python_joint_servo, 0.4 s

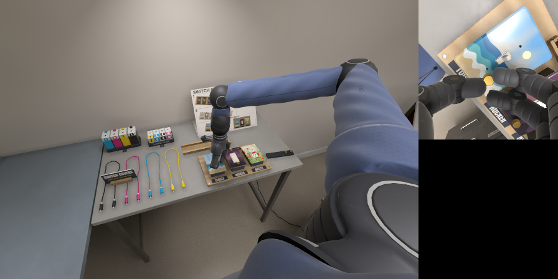R joints 85 65 -100 123 -79 -10 -158, 579 -384 952, 1 0 -100, 58 -81 1, 3, tips 0 -14 158, 15 14 160, -15 9 159. Torso joints 817. Base. Head -32 43. Camera 126 -52 1638, 62 -38 -69, -53 -85 0
arm.servo_j([1.492, 1.132, -1.738, 2.152, -1.386, -0.174, -2.754])
arm.gripper.move(0.003)
arm.move_thumb(0.000, -0.014, 0.158)
arm.move_index(0.015, 0.014, 0.160)
arm.move_middle(-0.015, 0.009, 0.159)
torso.move(0.817)
base.move(0.000, 0.000, 0.000)
head.move(-0.557, 0.750)

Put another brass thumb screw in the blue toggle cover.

arm.servo_j([1.508, 1.125, -1.772, 2.146, -1.362, -0.170, -2.775])
arm.gripper.move(0.000)
arm.move_thumb(0.000, -0.012, 0.157)
arm.move_index(0.015, 0.009, 0.158)
